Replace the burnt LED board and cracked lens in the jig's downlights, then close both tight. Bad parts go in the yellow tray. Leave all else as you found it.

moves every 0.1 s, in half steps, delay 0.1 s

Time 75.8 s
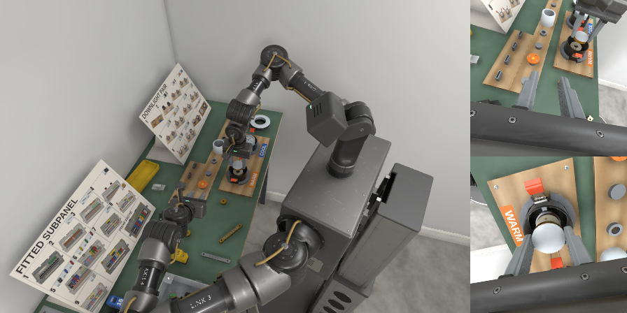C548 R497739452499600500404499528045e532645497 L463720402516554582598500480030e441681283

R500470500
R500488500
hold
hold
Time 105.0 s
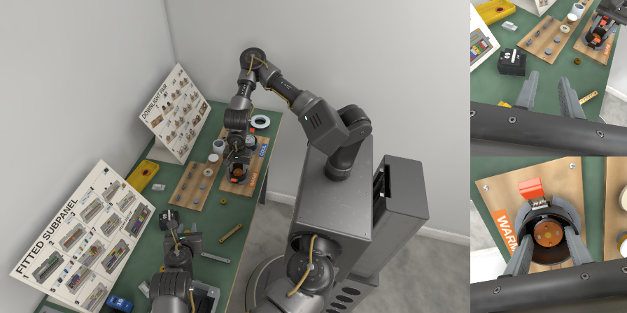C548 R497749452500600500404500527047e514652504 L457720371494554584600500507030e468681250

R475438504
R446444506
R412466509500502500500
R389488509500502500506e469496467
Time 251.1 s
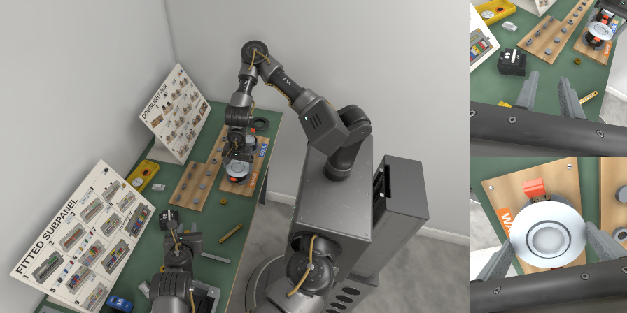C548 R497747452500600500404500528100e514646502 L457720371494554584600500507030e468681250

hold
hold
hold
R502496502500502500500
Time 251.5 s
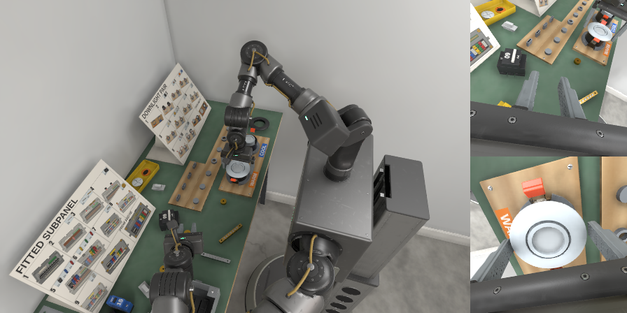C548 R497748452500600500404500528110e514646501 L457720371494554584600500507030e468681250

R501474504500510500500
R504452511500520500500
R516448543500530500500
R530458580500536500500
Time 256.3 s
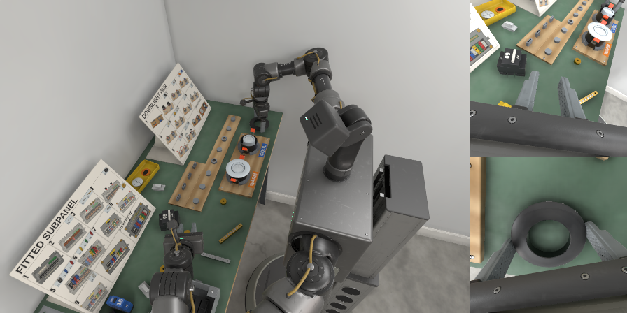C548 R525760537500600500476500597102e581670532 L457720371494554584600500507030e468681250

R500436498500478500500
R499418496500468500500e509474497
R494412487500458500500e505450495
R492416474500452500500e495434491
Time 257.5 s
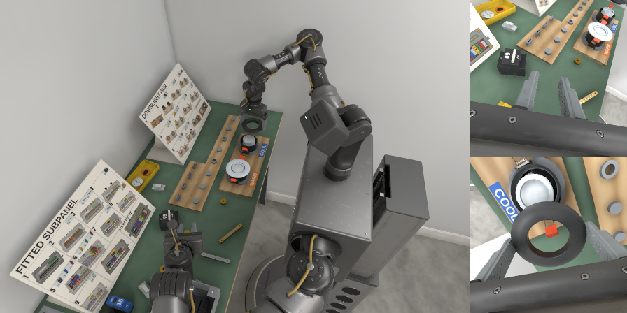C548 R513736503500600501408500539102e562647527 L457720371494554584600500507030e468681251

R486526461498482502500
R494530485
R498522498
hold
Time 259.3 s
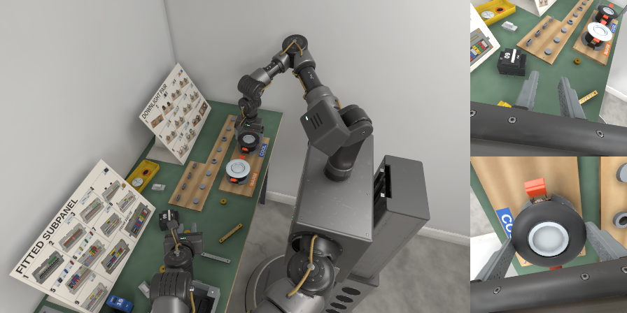C548 R510747495499600501404499528102e555654527 L457719370494554584600500507030e468681250

hold
R502522500
R502514500
R502504500
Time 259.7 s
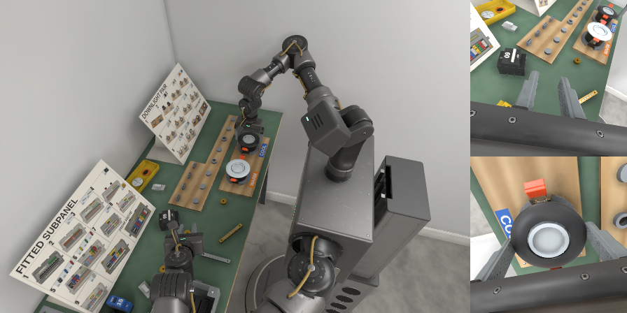C548 R510747495499600501404499528102e555654527 L457720370494554584600500507030e468681250

R502496500
R502490500
R502488500
hold
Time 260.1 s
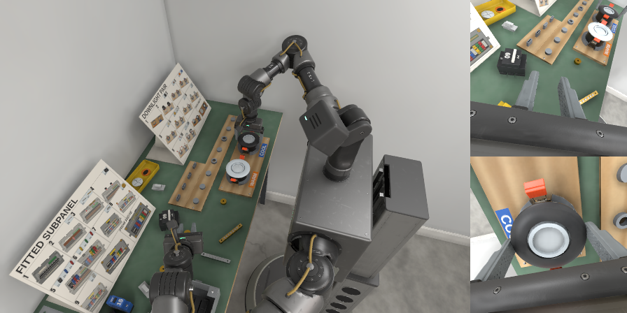C548 R510747495500600500404500528102e556654527 L457720371494555584600500507030e468681250

hold
hold
R502506500
R502512500
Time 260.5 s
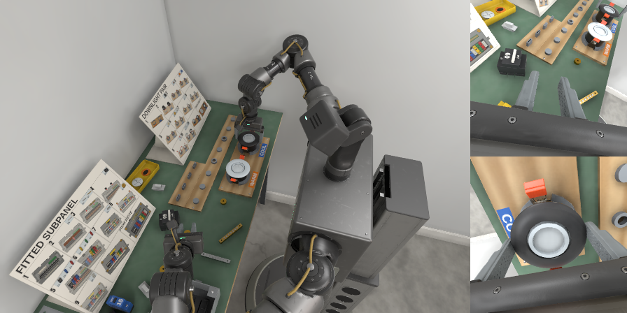C548 R510746495499600500404499528102e556654527 L457720371494554584600500507030e468681250

hold
R502502500500500498510
hold
hold
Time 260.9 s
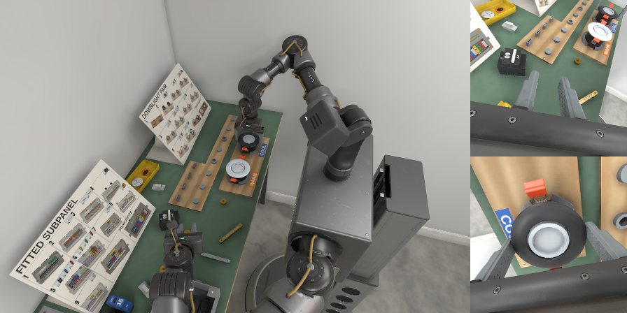C548 R510747495499600500404499528104e556654527 L457720371494554584600500507030e468681250

R500502500
R500498500
R500480500
R500460500
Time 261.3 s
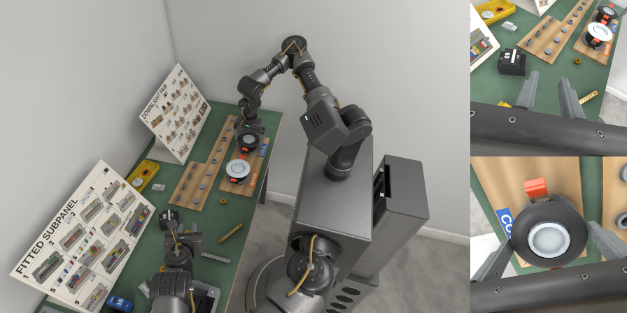C548 R510747495500600500404500528110e556654527 L457720371494554584600500507030e468681250

R500444498
R500438498
R504432499e519464493
R510430498e523462493
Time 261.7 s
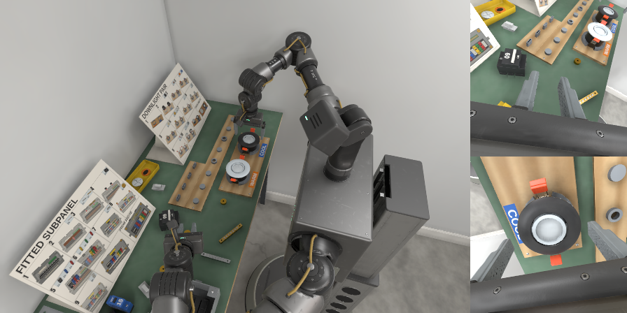C548 R510736495500600500404500528110e559648527 L457720371494554584600500507030e468681250

R517422495e530458492
R519418493e534448487
R519430495e529452484
R515448496
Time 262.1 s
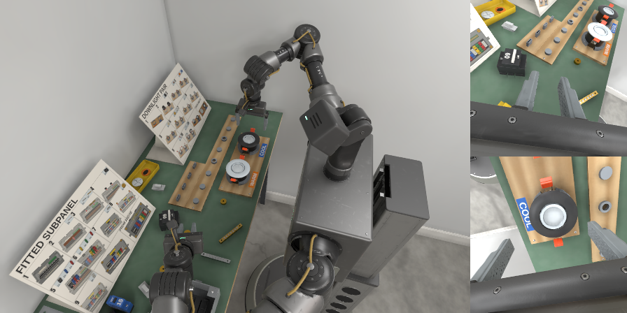C548 R513720494499600500404499528110e566639524 L457720371494554584600500507030e468681250

R507472497
hold
R500500500
hold
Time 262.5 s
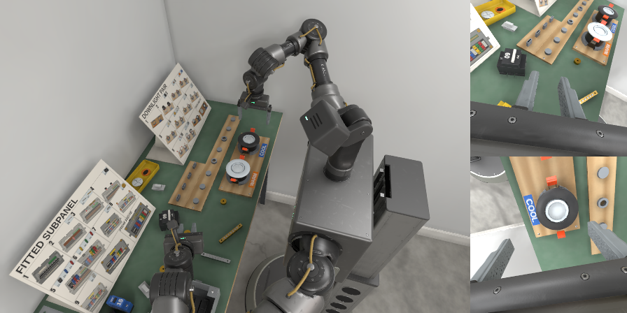C548 R515715494500600500404500528110e567637524 L457720371494554584600500507030e468681250

hold
hold
hold
hold
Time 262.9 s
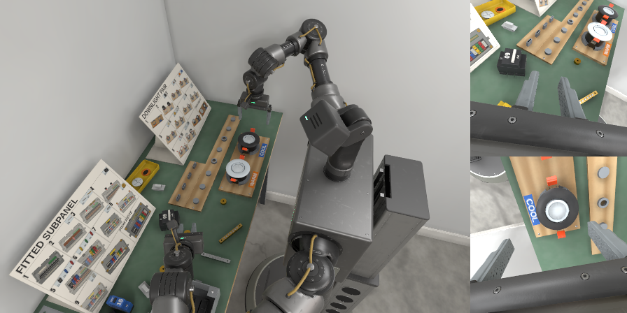C548 R515715494500600500404500528110e567637524 L457720371494554584600500507030e468681250

hold
hold
hold
hold
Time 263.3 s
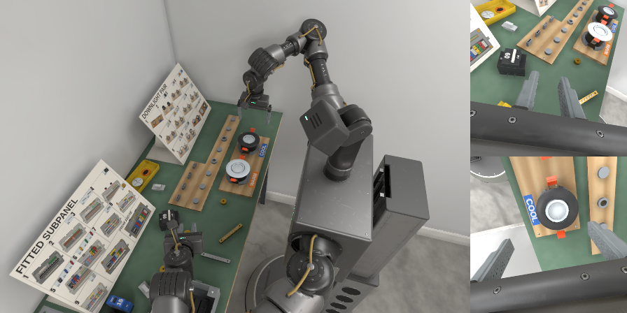C548 R515715494500600500404500528110e567637524 L457720371494554584600500507030e468681250

hold
hold
hold
hold
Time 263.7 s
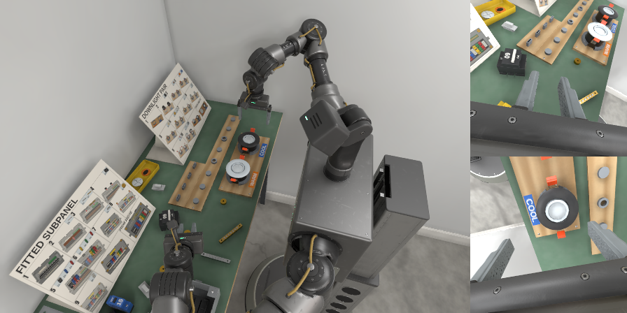C548 R515715494500600500404500528110e567637524 L457720371494554584600500507030e468681250

done
